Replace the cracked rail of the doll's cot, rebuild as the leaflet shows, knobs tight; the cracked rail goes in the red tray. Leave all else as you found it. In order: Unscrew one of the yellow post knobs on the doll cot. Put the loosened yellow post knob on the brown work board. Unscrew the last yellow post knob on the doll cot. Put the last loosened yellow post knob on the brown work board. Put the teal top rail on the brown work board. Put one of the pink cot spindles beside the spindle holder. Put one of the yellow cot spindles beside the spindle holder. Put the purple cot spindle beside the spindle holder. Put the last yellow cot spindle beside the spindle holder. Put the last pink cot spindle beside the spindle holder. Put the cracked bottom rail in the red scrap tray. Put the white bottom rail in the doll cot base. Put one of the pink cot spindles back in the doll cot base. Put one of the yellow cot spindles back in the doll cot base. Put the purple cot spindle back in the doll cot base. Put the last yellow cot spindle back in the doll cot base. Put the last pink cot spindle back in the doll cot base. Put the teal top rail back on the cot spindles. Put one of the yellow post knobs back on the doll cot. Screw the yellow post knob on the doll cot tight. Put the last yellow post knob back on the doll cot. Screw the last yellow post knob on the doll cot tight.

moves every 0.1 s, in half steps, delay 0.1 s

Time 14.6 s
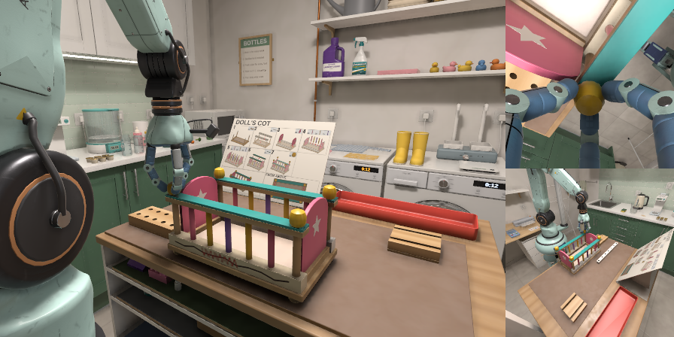C514 R452545399500600500459500409024t500480647i516512646m483509647e444432330

Rt500495499i506502500m494504499
Rt500496500i504500501m496502500
R500500500500508500500t500498500
R500500500500544500500
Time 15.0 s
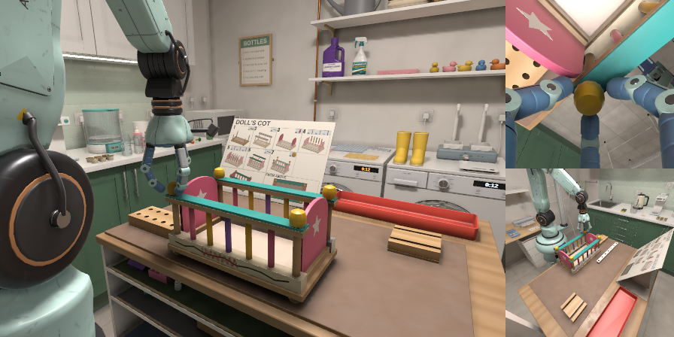C514 R452545399500600500469500405035t500474646i521514646m478513646e444432330

R500500500500582500500
R500500500500602500500
R500500500500604500500
R500500500500606502500
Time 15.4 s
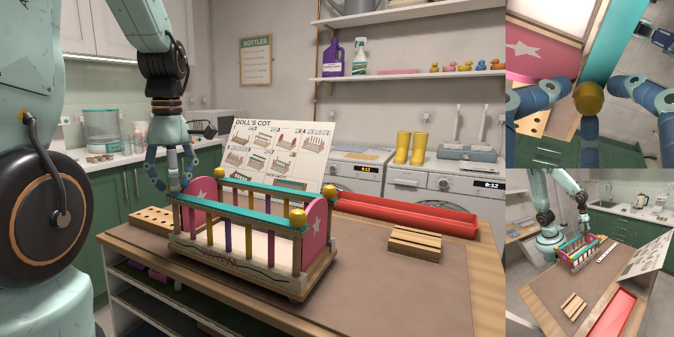C514 R452545399500600500426500432036t500474647i522513647m477513647e444432330

R500500500500604502500
R500500500500604500500
R500500500500604500500
R500500500500604502500
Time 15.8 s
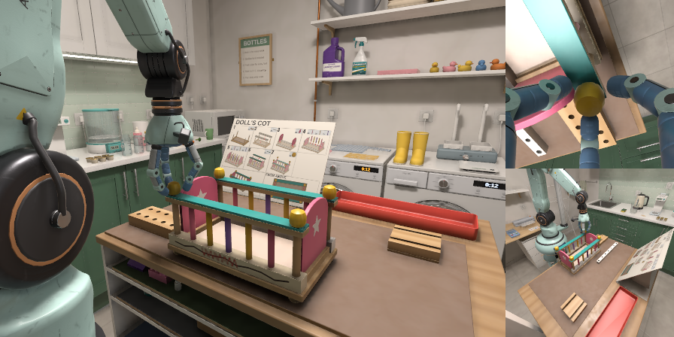C514 R452545399500600500400500504036t500474647i522513647m477513647e444432330

R500500500500604502500
R500500500500606502500
R500500500500604500500
R500500500500604500500
